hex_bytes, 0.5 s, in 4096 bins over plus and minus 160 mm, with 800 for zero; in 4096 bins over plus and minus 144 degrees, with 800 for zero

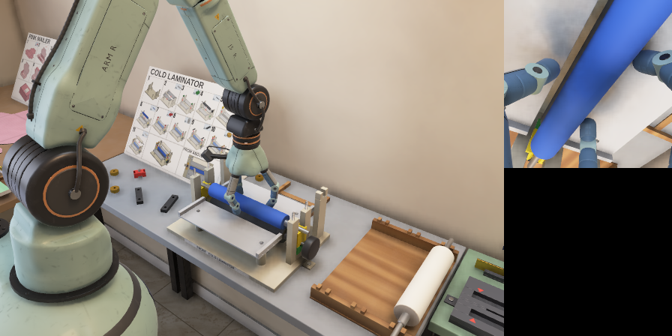R -13 548 809, 0 100 -1, 63 1 78, 76, tips 0 -36 147, 44 26 146, -44 26 147. Base. Camera 644, 0 49 87, 100 0 0

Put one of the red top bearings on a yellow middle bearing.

9A880E4738037FB7C7783800800800800800800800800800800800800
